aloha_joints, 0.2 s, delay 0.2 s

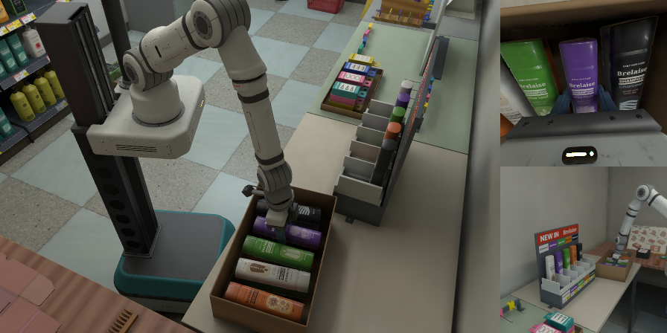R joints 38 49 112 22 12 133, 479 -308 57, 17 -3 -99, 22 98 0, 48. Torso joints 608. Base. Camera 456 -936 937, -8 70 -71, 99 11 -1
[0.666, 0.852, 1.949, 0.392, 0.202, 2.316, 0.44, 0.608, 0.000, 0.000, 0.000]

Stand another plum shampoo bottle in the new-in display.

[0.666, 0.785, 1.966, 0.318, 0.248, 2.391, 0.39, 0.608, 0.000, 0.000, 0.000]
